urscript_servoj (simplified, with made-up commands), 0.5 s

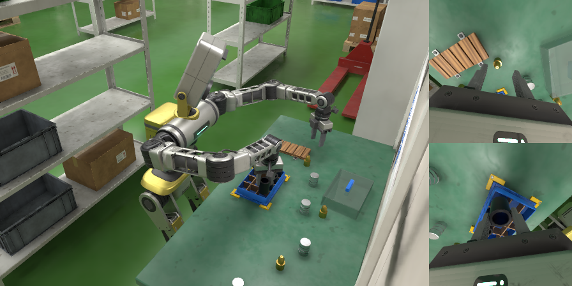R joints 104 9 -103 93 -70 74 -49, 383 49 103, -9 10 -99, -77 -63 0, 45. L joints 90 60 -78 79 88 -101 -112, 489 400 142, 0 0 -100, 76 -65 0, 55. Torso joints 388. Base. Camera 758 -1018 1059, -41 71 -57, 86 51 1
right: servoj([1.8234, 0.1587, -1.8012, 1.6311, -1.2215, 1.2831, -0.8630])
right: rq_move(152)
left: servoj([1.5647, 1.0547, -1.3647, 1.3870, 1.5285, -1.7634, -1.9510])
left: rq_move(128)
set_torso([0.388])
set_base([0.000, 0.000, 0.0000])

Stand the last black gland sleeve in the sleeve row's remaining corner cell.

right: servoj([1.7672, 0.1472, -1.8432, 1.6308, -1.2780, 1.2304, -0.8542])
right: rq_move(176)
left: servoj([1.5646, 1.0554, -1.3646, 1.3879, 1.5286, -1.7633, -1.9506])
